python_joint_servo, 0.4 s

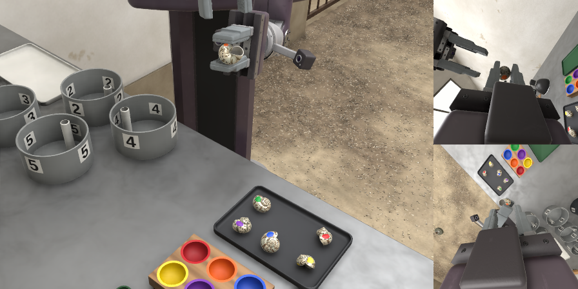R joints -13 18 7 89 0 51 5, 518 -83 329, 25 6 -97, 15 -99 -2, 40. L joints -30 22 72 70 0 -93 -92, 521 -84 264, 81 -49 33, 30 -14 -94, 26. Torso joints 738. Camera 1082 -181 571, -76 12 -63, 15 99 0
right.servo_j([-0.230, 0.312, 0.124, 1.547, 0.000, 0.894, 0.084])
right.gripper.move(0.040)
left.servo_j([-0.532, 0.378, 1.262, 1.223, -0.008, -1.626, -1.602])
left.gripper.move(0.026)
torso.move(0.738)

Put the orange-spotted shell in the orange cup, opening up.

right.servo_j([-0.242, 0.315, 0.116, 1.575, 0.000, 0.847, 0.105])
left.servo_j([-0.549, 0.389, 1.432, 0.983, -0.009, -1.706, -1.651])
left.gripper.move(0.021)
torso.move(0.740)
